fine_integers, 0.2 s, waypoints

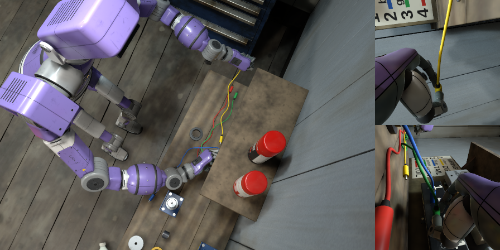R 616 -18 56, 85 28 -44, -5 88 47, 1, tips 19 35 106, 19 57 108, 6 46 63, -10 43 56. L 544 473 46, 36 78 -52, -91 41 0, 2, tips 19 -33 107, 21 -55 109, 6 -45 62, -11 -43 56. Base. Camera 538 -286 1320, -9 26 -96, 90 43 3
61630,-1841,5619,2430,20577,5473,124,1924,3519,10555,1856,5733,10804,623,4553,6270,-991,4296,5562,54353,47323,4615,-11860,18386,6653,213,1929,-3310,10723,2059,-5505,10878,602,-4540,6229,-1075,-4331,5571,0,0,0

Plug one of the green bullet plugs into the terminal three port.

62019,-1890,5567,1593,20856,3904,0,2083,5642,9098,2316,3699,9428,624,4551,6279,-992,4288,5560,54411,47322,4581,-11859,18392,6659,0,2027,-4233,10203,2091,-4223,10005,605,-4514,6197,-1074,-4328,5578,14,-9,-2
